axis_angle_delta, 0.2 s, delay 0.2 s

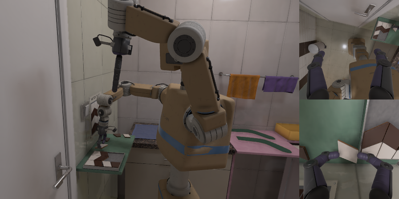R 424 -304 38, 10 -2 -99, 26 97 0, 42, tips 0 -31 131, 0 27 131. L 333 195 513, 15 0 -99, 0 -100 0, 126, tips 0 75 146, 0 -74 147. Base. Camera 329 816 604, -18 -96 -22, -98 17 4

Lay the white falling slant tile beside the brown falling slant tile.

right position: -4.3 9.8 0.1; rotation: 0.11 -0.09 0.99 0.5; gripper: 2.7; thumb: 0.0 0.5 -0.2; index: 0.0 -0.9 -0.3
left position: 0.0 0.2 0.0
base: 0.0 0.0 0.0
